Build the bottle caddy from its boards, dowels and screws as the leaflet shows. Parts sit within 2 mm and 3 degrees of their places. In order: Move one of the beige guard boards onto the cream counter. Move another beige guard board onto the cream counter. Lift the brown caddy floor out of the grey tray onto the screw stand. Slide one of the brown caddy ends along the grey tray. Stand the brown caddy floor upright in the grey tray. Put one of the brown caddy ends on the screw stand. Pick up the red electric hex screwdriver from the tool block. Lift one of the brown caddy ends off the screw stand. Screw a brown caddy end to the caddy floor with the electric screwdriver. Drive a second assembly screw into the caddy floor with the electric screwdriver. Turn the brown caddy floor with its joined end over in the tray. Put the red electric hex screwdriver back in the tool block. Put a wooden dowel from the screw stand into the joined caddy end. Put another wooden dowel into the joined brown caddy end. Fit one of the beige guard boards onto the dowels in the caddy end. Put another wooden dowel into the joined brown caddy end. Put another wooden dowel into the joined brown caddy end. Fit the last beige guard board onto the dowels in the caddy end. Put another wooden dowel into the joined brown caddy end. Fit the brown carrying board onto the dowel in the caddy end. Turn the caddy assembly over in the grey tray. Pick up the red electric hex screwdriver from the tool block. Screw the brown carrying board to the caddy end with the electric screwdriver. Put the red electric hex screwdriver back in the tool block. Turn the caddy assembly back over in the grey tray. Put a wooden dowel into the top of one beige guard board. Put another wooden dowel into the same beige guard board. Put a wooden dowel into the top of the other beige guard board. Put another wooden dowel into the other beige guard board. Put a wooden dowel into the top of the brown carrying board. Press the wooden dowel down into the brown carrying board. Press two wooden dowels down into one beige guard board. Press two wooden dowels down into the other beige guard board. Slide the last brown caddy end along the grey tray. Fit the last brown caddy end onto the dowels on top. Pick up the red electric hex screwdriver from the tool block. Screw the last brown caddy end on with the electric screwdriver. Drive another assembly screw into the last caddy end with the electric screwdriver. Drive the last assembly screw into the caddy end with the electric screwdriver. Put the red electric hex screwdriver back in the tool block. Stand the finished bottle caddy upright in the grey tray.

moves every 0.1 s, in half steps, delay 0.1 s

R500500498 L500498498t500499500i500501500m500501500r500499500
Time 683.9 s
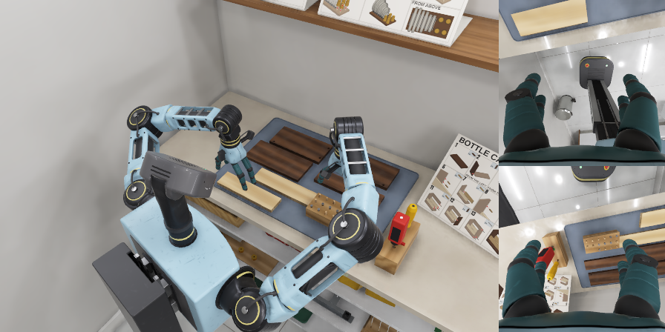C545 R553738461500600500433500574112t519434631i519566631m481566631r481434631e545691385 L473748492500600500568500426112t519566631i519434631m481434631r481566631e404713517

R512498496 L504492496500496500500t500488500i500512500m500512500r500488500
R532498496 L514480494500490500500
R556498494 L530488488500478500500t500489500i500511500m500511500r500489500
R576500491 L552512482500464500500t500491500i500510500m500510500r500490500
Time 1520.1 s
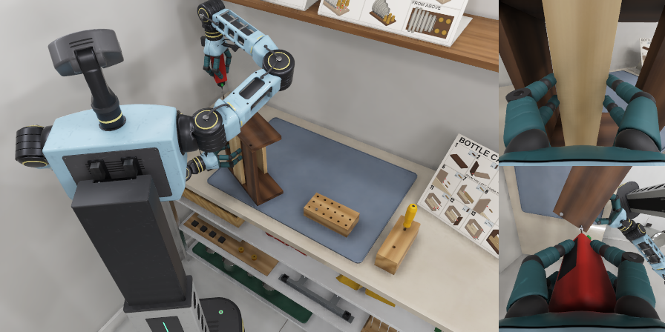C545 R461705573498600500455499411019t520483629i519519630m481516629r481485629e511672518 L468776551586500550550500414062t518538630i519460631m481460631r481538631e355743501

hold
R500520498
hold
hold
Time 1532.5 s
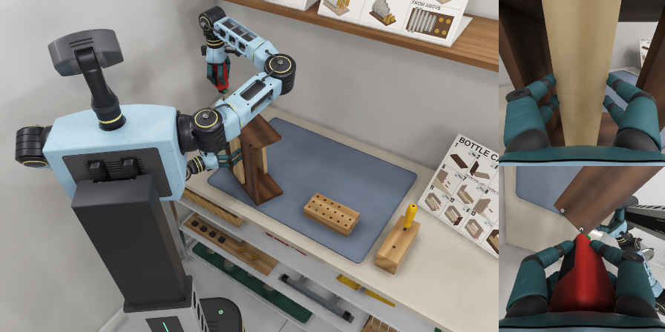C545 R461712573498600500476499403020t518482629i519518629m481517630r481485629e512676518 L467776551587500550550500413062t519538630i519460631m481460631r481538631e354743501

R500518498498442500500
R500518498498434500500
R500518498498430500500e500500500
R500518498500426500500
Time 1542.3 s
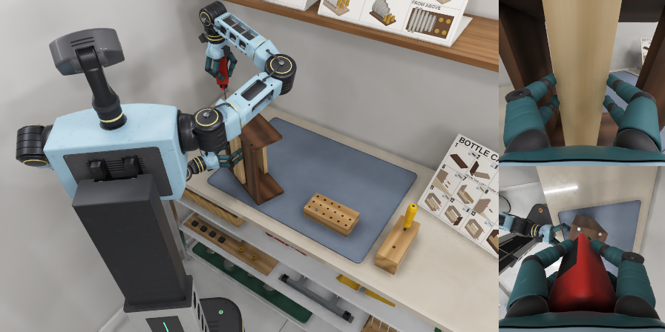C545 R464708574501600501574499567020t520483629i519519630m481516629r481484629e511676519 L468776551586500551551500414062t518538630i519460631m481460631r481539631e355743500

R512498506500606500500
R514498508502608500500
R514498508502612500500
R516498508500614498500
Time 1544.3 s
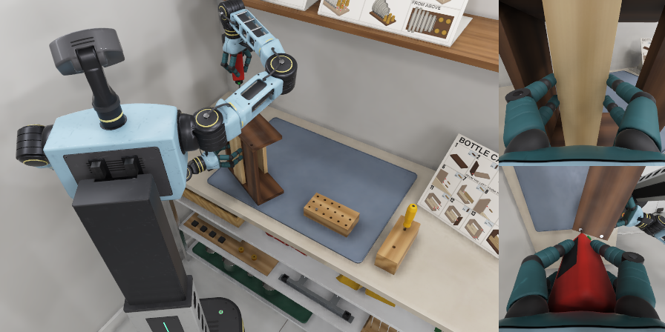C545 R477709582499600499431498427020t520483629i519519630m481516629r481484629e512675518 L468776551586500551551500414062t518538630i519460631m481460631r481539631e355743500

hold
hold
hold
R496500496500500498500
R496506498
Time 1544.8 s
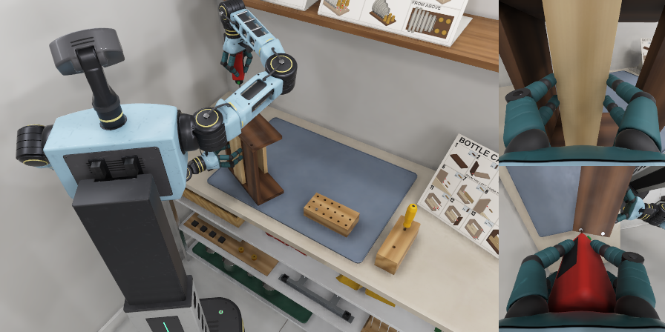C545 R477709582499600499425498434020t520483629i519519630m481516629r481484629e512675518 L468776551586500551551500414062t518538630i519460631m481460631r481539631e355743500

R496510498
R498512498
R498512498
R498514496
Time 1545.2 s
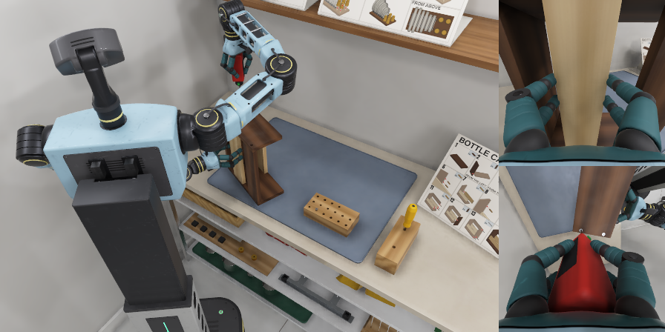C545 R477711582499600498425498434020t520483629i519519630m481516629r481484629e512676518 L468776551586500551551500414062t518538630i519460631m481460631r481539631e355743500

R498516498
R498520498
hold
hold
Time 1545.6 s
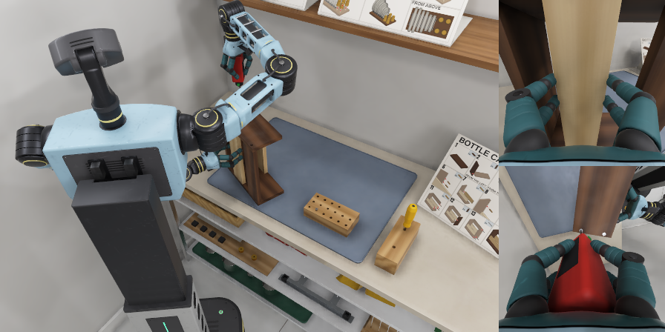C545 R477712582499600499424499435020t520483628i519519630m481515629r481484629e513676518 L468776551586500551551500414062t518538630i519460631m481460631r481538631e355743501

hold
hold
hold
R500518498
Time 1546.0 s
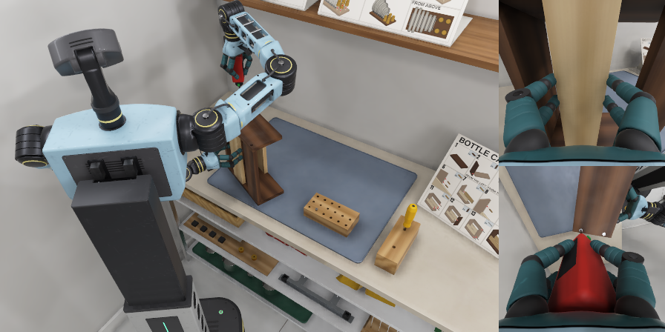C545 R477712582499600499425499434020t520483629i519519629m481516629r481485629e512676518 L468776551586500551551500414062t518538630i519460631m481460631r481538631e355743501

hold
hold
R500518498500480500500e504502496
R500518498498454500500e502502498
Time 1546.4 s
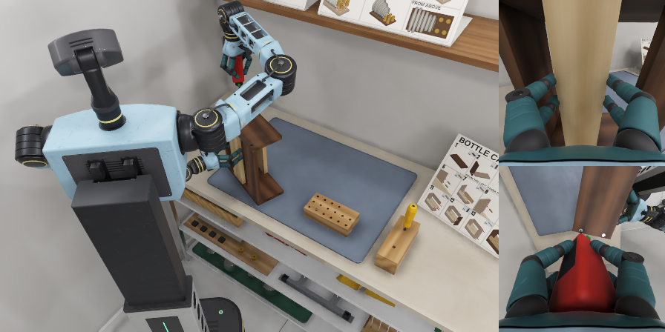C545 R477712582500600499428499431020t519482629i519518629m481516629r481485629e512676518 L468776551586500551551500414062t518538630i519460631m481460631r481538631e355743501

R498518498498432500500e500502500
R498518500498424500500e500504500
R498518500498418500500
R498518498498414500500
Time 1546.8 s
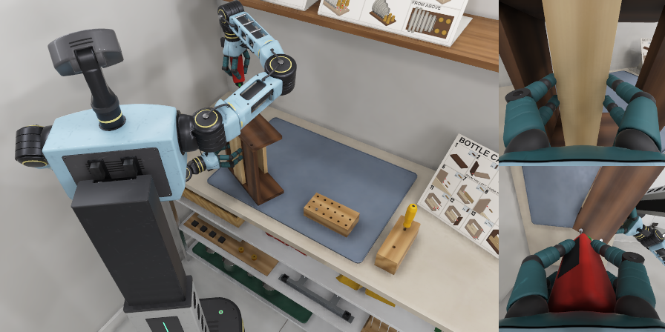C545 R477712582500600499453499412019t521484628i519519630m481515629r481484629e512675518 L468776551586500551551500414062t518538631i519460631m481460631r481538631e355743501

R498518498500410500500
R498518498500408498500
R498518498500406498500
R498518496498406498500
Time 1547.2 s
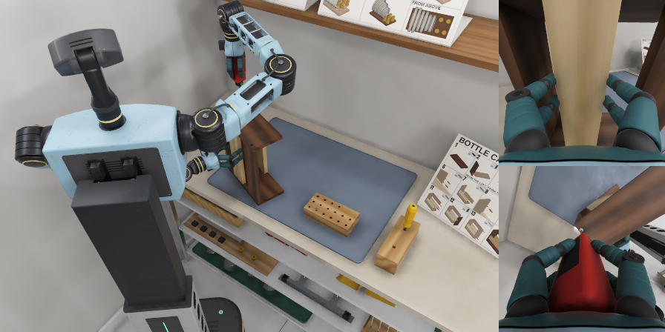C545 R477712582500600499498499400019t521484628i519519630m481515629r481484629e512676518 L468776551586500551551500414062t518538631i519460631m481460631r481538631e355743501

R498518496498408500500
R498518498498410500500
R498518498500410500500
R498518498500410500500
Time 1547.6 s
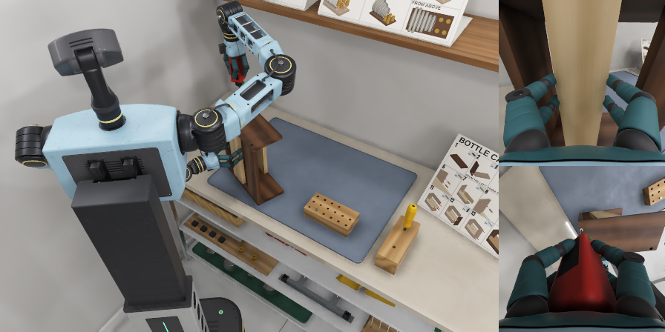C545 R476712582501600499547499412019t521484628i519519630m481515629r481484629e512676518 L468776551586500551551500414062t518538631i519460631m481460631r481538631e355743501

R498518496500410500500
R498518498498410500500e504504496
R498518498498408500500e504504496
R498518498498408500500e504504496
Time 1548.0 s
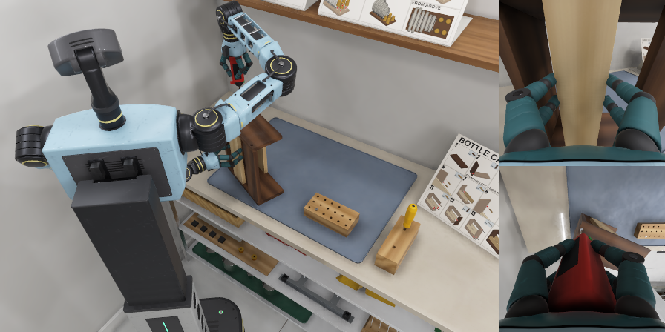C545 R476712581502600500584499445019t521484628i519519630m481515629r481484629e512677518 L468776551586500551551500414062t518538631i519460631m481460631r481538631e355743501

R500518498498410500500e504504496
R500518498498410500500
R500518498498410500500
R498518498500410500500
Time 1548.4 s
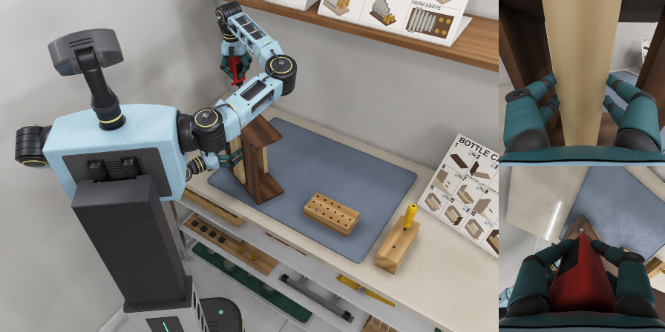C545 R476712581502600500600498492019t521484628i519519630m481515629r481484629e512676518 L468776551586500551551500414062t518538631i519460631m481460631r481538631e355743501

R498518498500410502500
R500518498498410502500
R500518498498410500500
R500518498498414500500
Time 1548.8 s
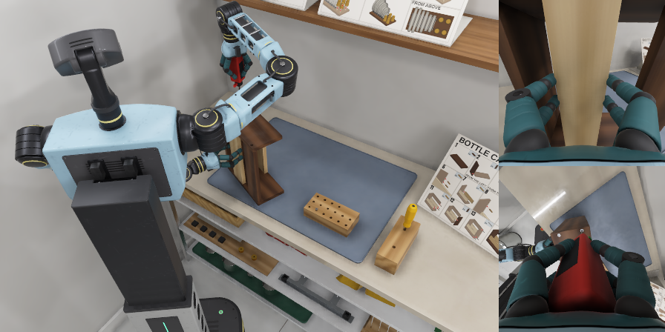C545 R477712581502600502591498541019t521484628i519519630m481515629r481484629e513677517 L468776551586500551551500414062t518538631i519460631m481460631r481538631e355743501

R498518498498436500500
R498518498498466500500
R498518498498494502500 L500500500
R498518498498514502500
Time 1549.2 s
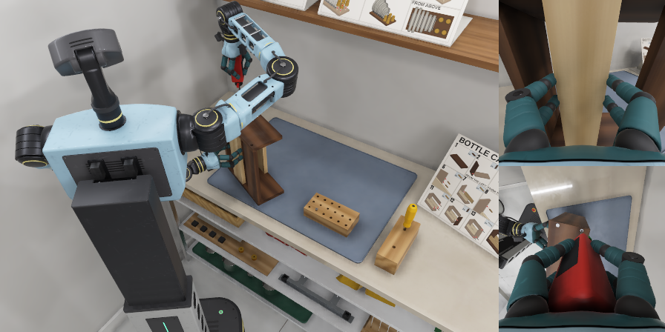C545 R477712581502600502570497571019t521484628i519519630m481515629r481484629e513677517 L468776551586500551551500414062t518538631i519460631m481460631r481538631e355743501

R498518498498524502500 L502500502
R498518500498530500500
R500518500498532500500 L502502502500498500500
R500518500498532502500 L504502502
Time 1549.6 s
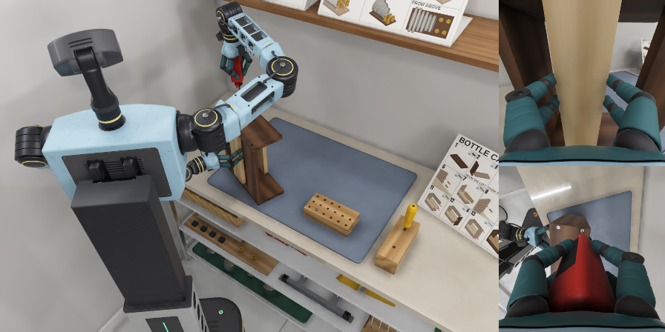C545 R476712581502600502577498564020t520483629i519519629m481515629r481484629e513677517 L468776551586500551551500414062t518538631i519460631m481460631r481538631e356743501

R500518500498530502500 L504502504
R502518500498528502500 L506504504502496500500
R502518502498522502500 L506504504
L506504504
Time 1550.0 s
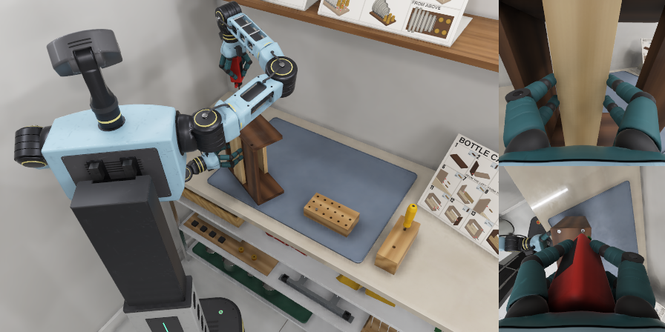C545 R476712581502600502587497549020t520482629i519518629m481515629r481484629e513677517 L468776551586500551551500414062t518538630i519460631m481460631r481538631e356743501

hold
hold
hold
L506506506
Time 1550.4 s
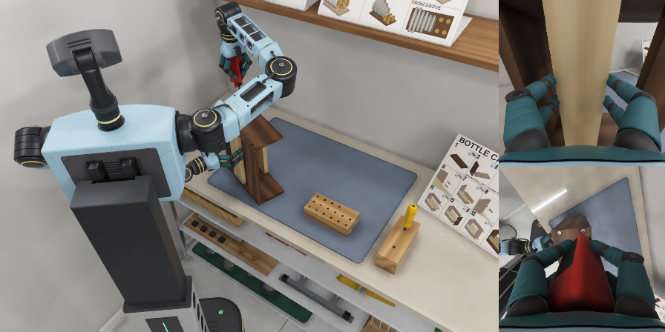C545 R476712581502600502589497545020t520482629i519518629m481515629r481484629e513677517 L468776551586500552552500414062t518538630i519460631m481460631r481538631e357743501

L508506506
L510508506
L510510506
R504518502 L512510508
L512512508
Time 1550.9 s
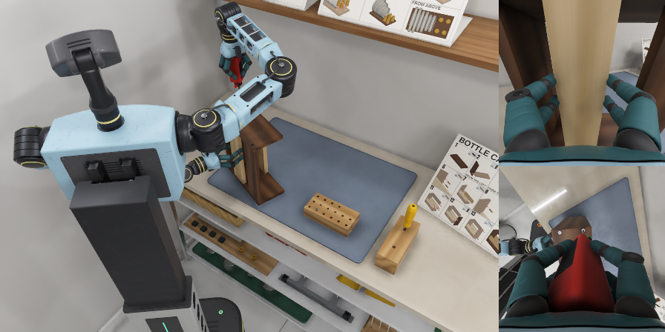C545 R476712581502600502589497545020t520482629i519518629m481515629r481484629e513677517 L469776551586499552552500414062t518538630i519460631m481460631r481538631e358742501

L512514508e518492504
L512514510t500462487i500557473m500557474e520492506
L512514510e518492506
hold
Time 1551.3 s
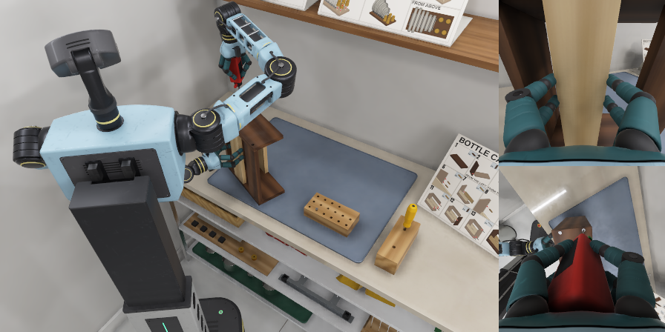C545 R476711581503600502590497544020t520482629i519518629m481515629r481484629e513677517 L469776551586499552552500414062t519538630i519460631m481460631r481538631e359742502

hold
hold
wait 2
R506520506
R506522506496502502500
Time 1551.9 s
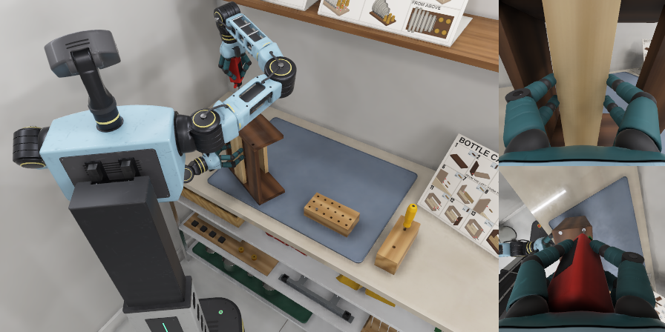C545 R476711580503600502590496543020t520482629i519518629m481515629r481484629e513677517 L469776551585499552552500415062t519538630i519460631m481460631r481538631e359741502

R506522506496512502500
R506522506496524504500
R506524506496546504500e500500500
R506524506498566504500e502500498
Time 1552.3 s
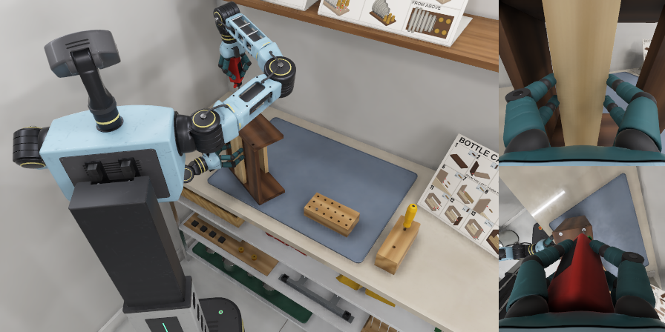C545 R475711580503600502593496536020t520482629i519518629m481515629r481484629e513677517 L469776551585499552552500415062t519538630i519460631m481460631r481538631e359741502

R506524506498578504500e502500498
R506524504498584504500
R508524504496586504500
R508524504496588504500
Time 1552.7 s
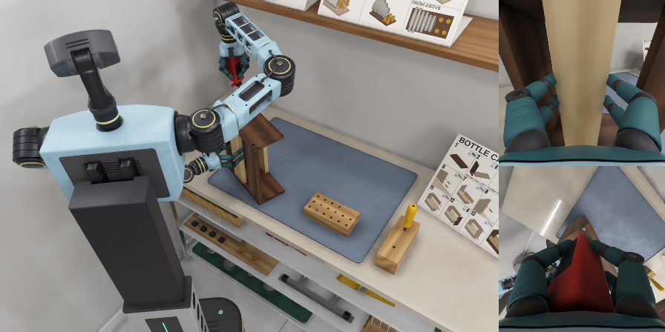C545 R475711581503600502600497494020t520482629i519518629m481515629r481484629e513676517 L469776551585499552552500415062t519538630i519460631m481460631r481538631e359741502

R506524504496588504500
R506524504496588504500
R506524504496588504500
R506524504496588504500
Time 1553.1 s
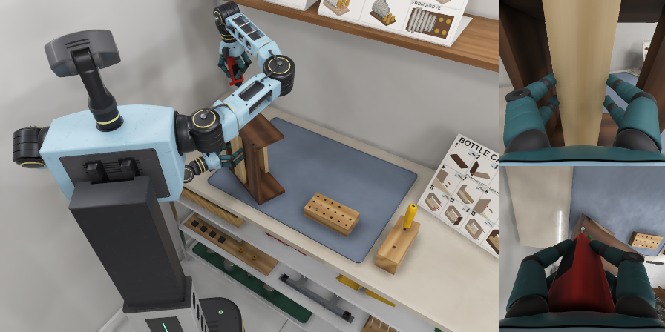C545 R475711581503600501585498448020t520482629i519518629m481515629r481484629e512676518 L469776551585499552552500415062t519538630i519460631m481460631r481538631e359741502

R506524506496588504500
R506524506496588504500
R506524506496588504500
R506524506496588504500e500500500
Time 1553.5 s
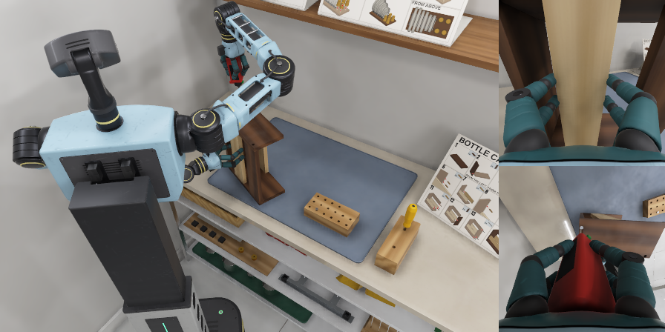C545 R475712581503600501551499414020t520482628i519518629m481515629r481484629e512676518 L469776551585499552552500415062t519538630i519460631m481460631r481538631e359741502

R508524506496588504500
R508524508496588504500
R510524508496588504500
R508524506496588504500
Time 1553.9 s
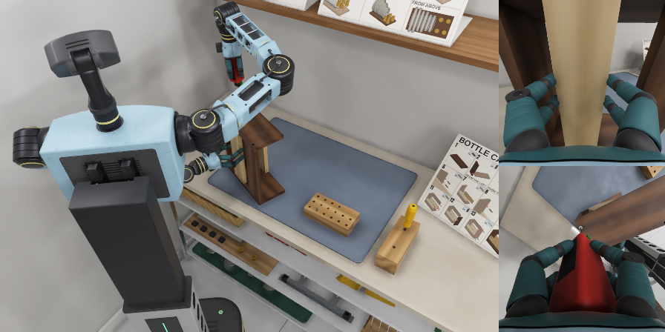C545 R475712581502600501505501400020t520482628i519518629m481516629r481484629e512676518 L469776551585499552552500415062t519538630i519460631m481460631r481538631e359741502

R508524504496590504500
R508524504496588504500
R508524504496578506500
R508524504496566504500
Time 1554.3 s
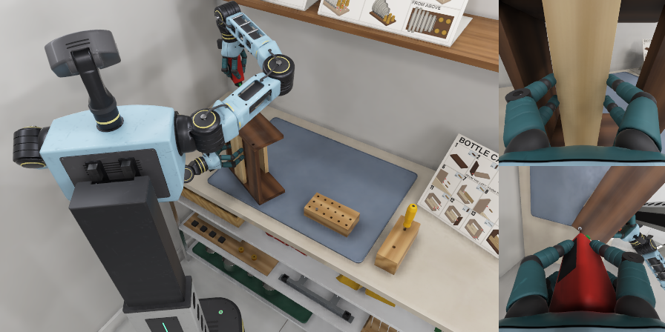C545 R475712581502600501457501410020t520482628i519518629m481516629r481484629e512676518 L469776552585499552552500415062t519538630i519460631m481460631r481538631e359741502

R508524504496556504500
R506524504496548504500
R506524504496540504500
R506524504496532504500
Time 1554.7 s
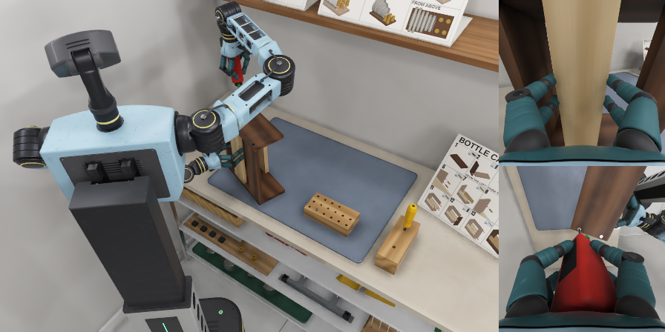C545 R475712581501600501434501425020t519482628i519518629m481516629r481485629e512676518 L469776552585499552552500415062t519538630i519460631m481460631r481538631e359741502

R506524506494524504500
hold
R506524506
hold
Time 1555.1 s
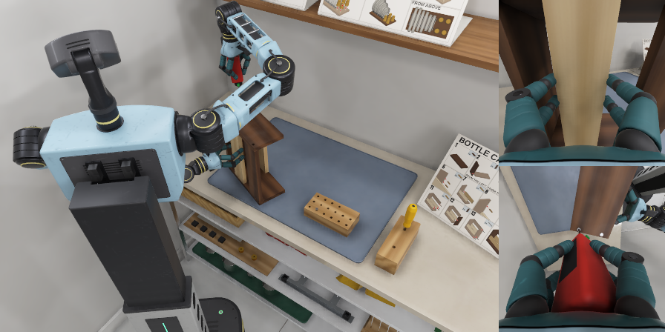C545 R475712581501600500429501430020t519482628i519518629m481516629r481485629e512676518 L469776552585499552552500415062t519538630i519460631m481460631r481538631e359741502

hold
L506512506
L504508506
L502506504
R506522504 L500504502
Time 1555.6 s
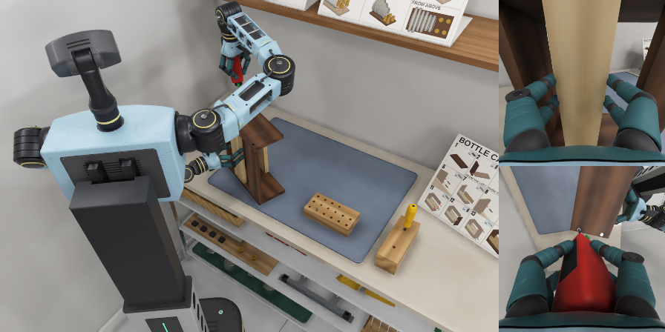C545 R475712582501600500428501430020t519482628i519518629m481516630r481485628e512676518 L469776552585499552552500415062t519538630i519460631m481460631r481538631e359741502

R506518502496500502500 L498502500
R504512502496490502500 L496500500
R504506500498482502500
R502502500498480502500 L496500500
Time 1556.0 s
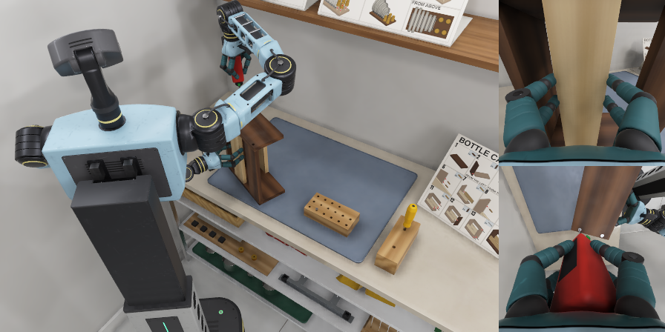C545 R476712582500600499433500426020t519482628i519519630m481516629r481485629e512676518 L469776551585500552552500415062t519538630i519460631m481460631r481538631e357742502

R500500498498486502500
R498498496
R496488496e498490500
R494476496e496484500
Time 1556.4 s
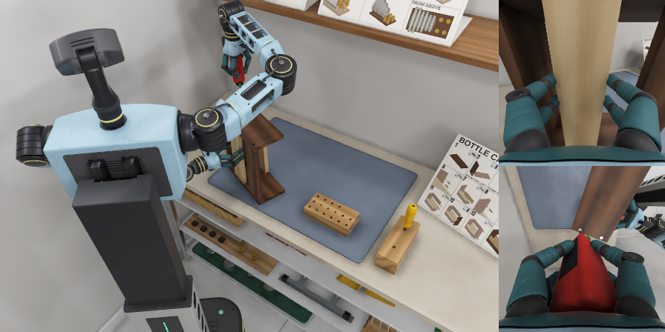C545 R477712582499600498439498420020t519483628i519519630m481516629r481485629e512676518 L469776552585500552552500415062t518538630i519460631m481460631r481539631e356742501

R484474490
R472482482
R460492474498502502500
R454494472
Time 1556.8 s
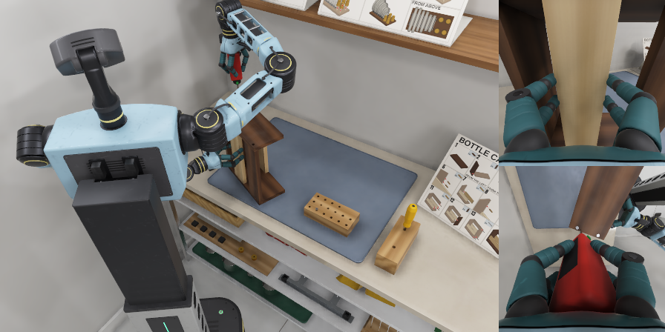C545 R474709581499600498439498421020t520483628i519519630m481516629r481485629e512674518 L469776552585500552552500415062t518538630i519460631m481460631r481539631e356743501

R452494470
R452496470498500502500
R460500474
R470504480
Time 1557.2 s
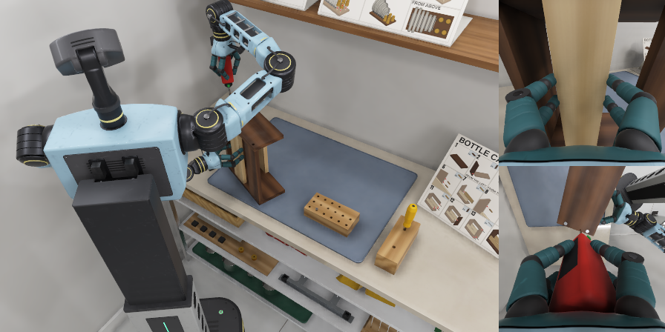C545 R466708576498600498438497421020t520483628i519519630m481516629r481485629e511674518 L469776552585500552552500415062t518538630i519460631m481460631r481539631e356743501

hold
hold
hold
hold
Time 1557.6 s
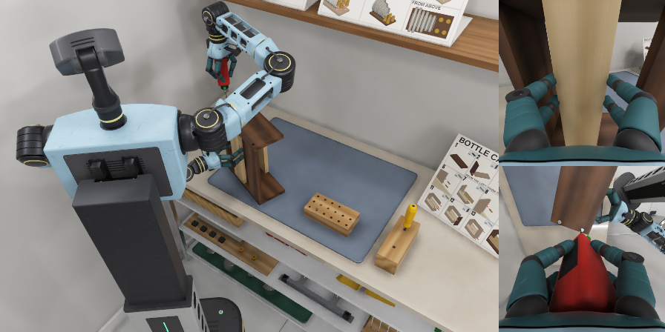C545 R464709574498600497438496421020t520483628i519519630m481516629r481485629e511674519 L469776552585500552552500415062t518538630i519460631m481460631r481539631e356743501

R494498496
R490500492500500502500
R490502492502500502500
R490504492
R494506494
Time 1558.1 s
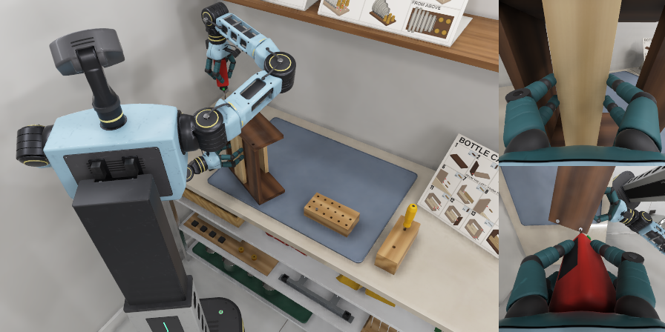C545 R463710574497600498438496421020t520483628i519519630m481516629r481485629e511674518 L469776552585500552552500415062t518538630i519460631m481460631r481539631e356743501

R496508496
R498508496
R498508498
R496512498
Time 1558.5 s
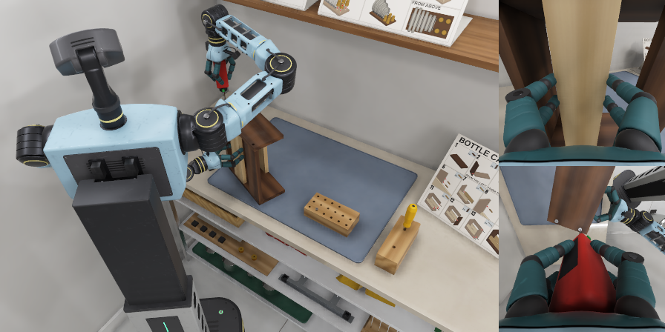C545 R463711573497600498438496421020t520483628i519519630m481516629r481485629e512675518 L469776552585500552552500415062t518538630i519460631m481460631r481539631e356743501

R496514498
R496514498
R498518498
R498522498
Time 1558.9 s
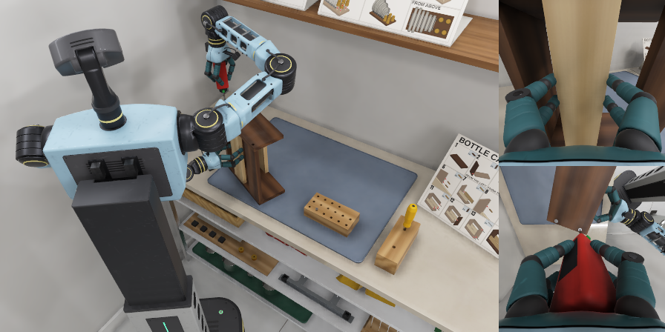C545 R462712573497600498440497420020t519483628i519519630m481516629r481485629e512675518 L469776551585500552552500415062t518538630i519460631m481460631r481538631e356742501

R498524500 L496500500
R498526500
hold
R500524500
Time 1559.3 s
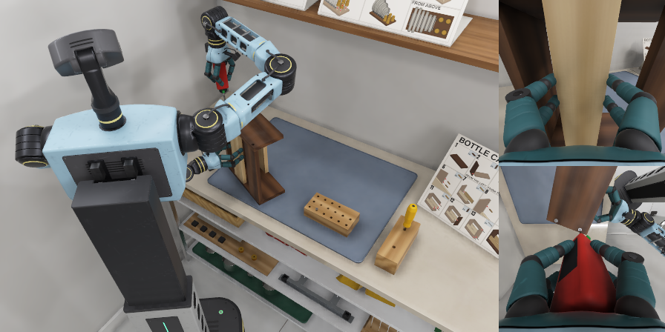C545 R462712573497600499440497420020t519483628i519519630m481516629r481485629e512675518 L469776551585500552552500415062t518538630i519460631m481460631r481538631e357742502

hold
hold
hold
hold
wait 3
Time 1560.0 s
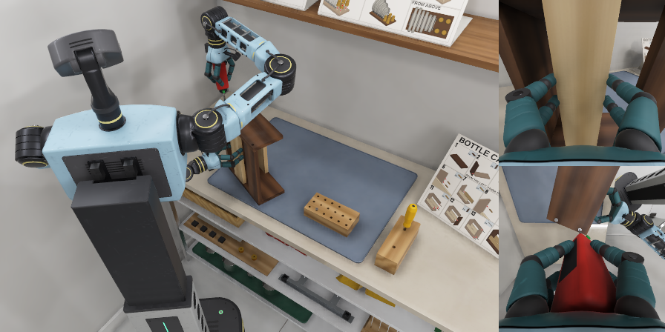C545 R462712573497600499442497419020t519483628i519519630m481517630r481486629e512676518 L469776551586500552552500414062t518538630i519460631m481460631r481538631e356742502

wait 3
R500516500498500500500
R500508500498490500500
R500500500500482502500
R500494498500482502500
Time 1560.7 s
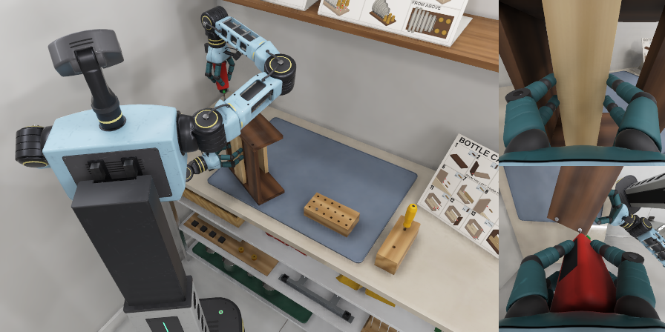C545 R463712573497600498447497415020t519483628i519519630m481517629r481485629e512676518 L469776551586500552552500414062t518538630i519460631m481460631r481538631e356742502

R498494498500486502500
R498492496
R496486496
R496476496
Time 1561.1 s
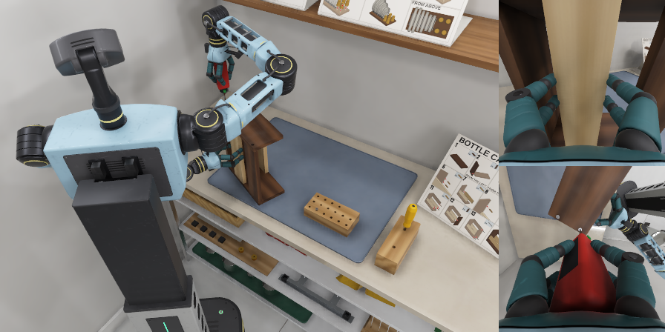C545 R463711573496600498454496411020t519483628i519519630m481516629r481485629e512676518 L469776551586500552552500414062t518538630i519460631m481460631r481539631e356743501

R496468498
R498466498
R498474498
hold
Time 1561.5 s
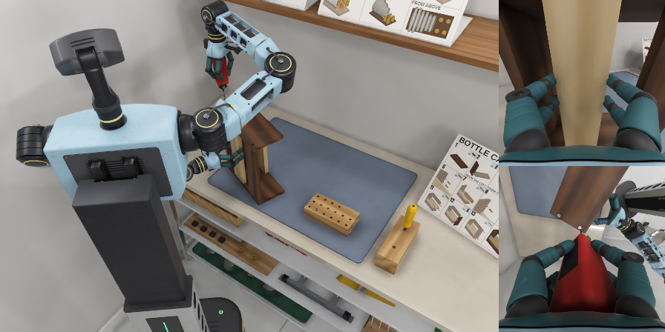C545 R463707573496600498454496412020t519483628i519519630m481516629r481485629e511674518 L469776551586500552552500414062t518538630i519460631m481460631r481539631e356743501

hold
hold
hold
R508486488500504498500
R522476474500506498500
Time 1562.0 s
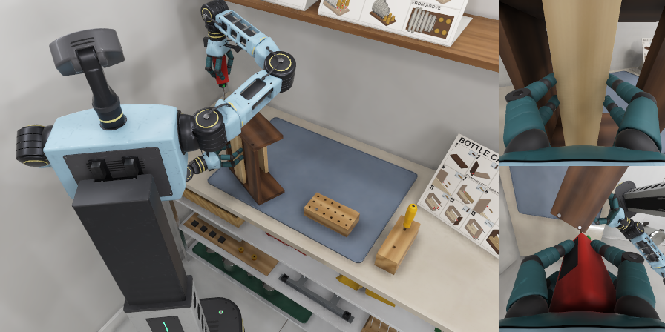C545 R463706573496600498453496412020t519483628i519519630m481516629r481485629e511674518 L469776551586500552552500414062t518538630i519460631m481460631r481539631e356743501

R544476454500512498500
R562484436500516500500
R581494419500520500500
R593496407500524500500
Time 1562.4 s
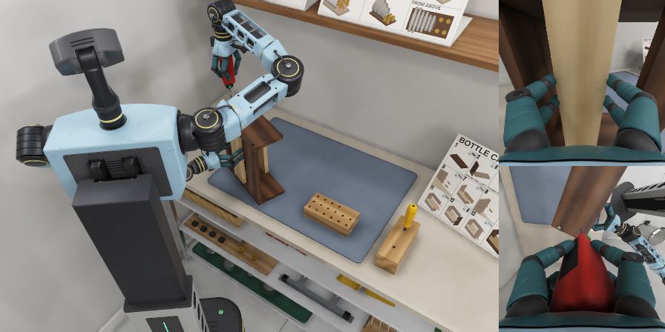C545 R471703566497600499447497415020t520483628i519519630m481516629r481485629e516674512 L469776551586500552552500414062t518538630i519460631m481460631r481539631e356743501

R599498399498526500500
R599496399498526500500
R579498417498520498500
R558496440498514498500
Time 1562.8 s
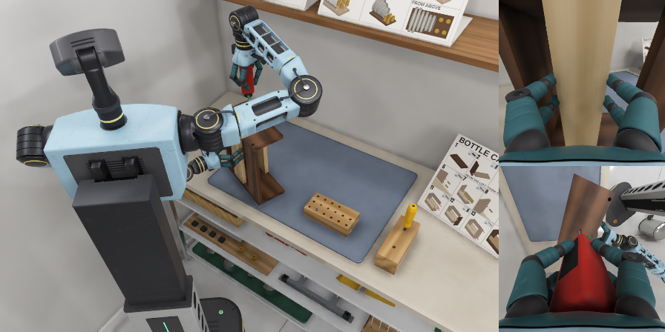C545 R488703550496600500435497424020t520483628i519519630m481516629r481485629e527679494 L469776551586500552552500414062t518538630i519460631m481460631r481538631e356742502

R540498456498510498500
R534498464498510498500
R532498464498510500500
R538496460498510500500e504508450
